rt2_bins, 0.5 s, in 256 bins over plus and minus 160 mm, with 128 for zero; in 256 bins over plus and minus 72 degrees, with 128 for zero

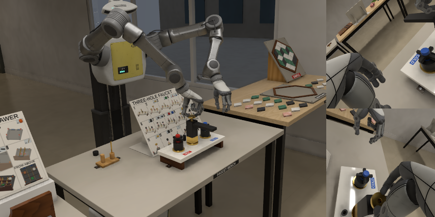R 661 -37 200, -11 -7 -99, 50 86 -12, 14, tips 16 30 122, 18 72 123, 7 48 68, -11 46 60. L 640 215 172, 0 0 -100, -97 26 0, 46, tips 14 -20 134, 26 -82 136, 7 -82 135, -11 -44 71. Base. Camera 1692 -1121 717, -72 63 -30, 67 74 -6

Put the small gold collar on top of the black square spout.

0 128 128 126 128 128 128 255 128 128 128 128 128 128 128 128 128 128 128 128 128 128 128 128 128 128 141 128 128 128 128 128 128 128 128 128 128 128 128 128 128 128
